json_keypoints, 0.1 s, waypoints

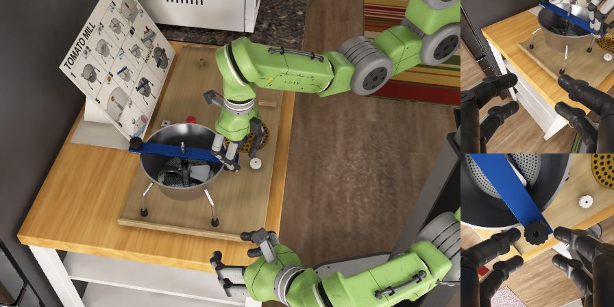R 479 -94 178, 0 1 -100, -78 -63 -1, 36, tips 18 -26 146, 18 26 147, -18 26 147, -18 -25 146. L 535 168 222, 38 -72 -58, -88 -47 0, 44, tips 18 30 146, 18 -30 146, -18 -30 146, -18 30 146. Base. Camera 629 595 1003, -12 -64 -76, -98 19 0
{"right": {"points": [478.6, -94.9, 298.0, 500.8, -76.6, 178.2, 457.1, -111.7, 177.9], "thumb": [18.3, -25.7, 146.5], "index": [18.4, 26.3, 146.6], "middle": [-18.4, 25.7, 146.8], "ring": [-18.4, -25.1, 146.1]}, "left": {"points": [488.4, 254.3, 290.8, 506.1, 152.6, 221.6, 563.0, 182.7, 221.9], "thumb": [18.4, 30.3, 146.2], "index": [18.4, -30.1, 146.5], "middle": [-18.4, -30.1, 146.5], "ring": [-18.4, 30.1, 146.5]}, "base": [0.0, 0.0, 0.000]}

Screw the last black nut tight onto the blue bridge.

{"right": {"points": [476.7, -97.3, 297.5, 487.3, -83.6, 177.5, 465.9, -109.7, 177.4], "thumb": [18.3, -13.0, 146.5], "index": [18.4, 13.7, 146.6], "middle": [-18.4, 13.1, 146.8], "ring": [-18.4, -14.0, 146.3]}, "left": {"points": [489.2, 253.9, 290.8, 506.0, 151.9, 221.6, 564.0, 182.5, 221.6], "thumb": [18.4, 30.9, 145.9], "index": [18.4, -30.2, 147.0], "middle": [-18.4, -30.2, 147.0], "ring": [-18.4, 30.2, 147.0]}, "base": [0.6, 0.0, 0.000]}
